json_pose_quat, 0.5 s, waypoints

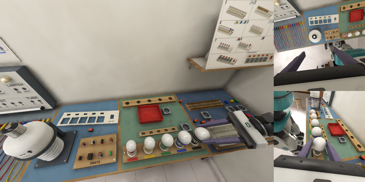R 301 -327 114, 18 79 -59, 98 -22 0, 59. L 268 350 450, 0 0 -100, 0 -100 0, 128. Base. Head -6 43. Camera 152 -8 550, 73 -7 -68, -10 -99 0
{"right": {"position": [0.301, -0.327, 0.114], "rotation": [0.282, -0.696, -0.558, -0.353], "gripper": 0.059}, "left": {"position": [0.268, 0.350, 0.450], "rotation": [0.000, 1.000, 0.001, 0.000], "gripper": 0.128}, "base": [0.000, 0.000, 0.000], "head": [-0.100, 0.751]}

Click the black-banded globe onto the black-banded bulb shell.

{"right": {"position": [0.301, -0.327, 0.104], "rotation": [0.281, -0.696, -0.558, -0.352], "gripper": 0.051}}
